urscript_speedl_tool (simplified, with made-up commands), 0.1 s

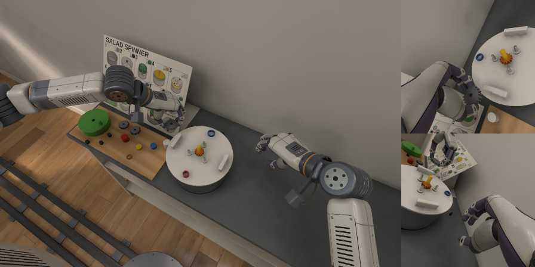R 177 555 289, -18 94 30, -48 -34 81, 27, tips 15 26 124, 24 68 126, 6 68 125, -9 40 66, -21 39 60. L -111 571 425, 0 100 0, -94 0 -35, 31, tips 15 -22 124, 24 -68 126, 6 -69 125, -10 -41 57, -22 -41 52. Base. Camera 753, -2 83 55, 100 2 0

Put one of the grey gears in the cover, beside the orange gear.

right: speedl(in_tool([0.000, 0.000, 0.000, 0.00, 0.00, 0.00]), a=5)
right: rq_move(185)
right: set_thumb([0.000, 0.000, 0.000])
right: set_index([0.000, 0.000, 0.000])
right: set_middle([0.000, 0.000, 0.000])
right: set_ring([0.000, 0.000, 0.000])
right: set_little([0.000, 0.000, 0.000])
left: speedl(in_tool([0.131, -0.134, -0.084, -0.01, 0.00, 0.48]), a=5)
left: rq_move(212)
left: set_thumb([0.000, 0.000, 0.000])
left: set_index([0.000, 0.000, 0.000])
left: set_middle([0.000, 0.000, 0.000])
left: set_ring([0.000, 0.000, 0.000])
left: set_little([0.000, 0.000, 0.000])
set_base([0.000, 0.000, 0.00])
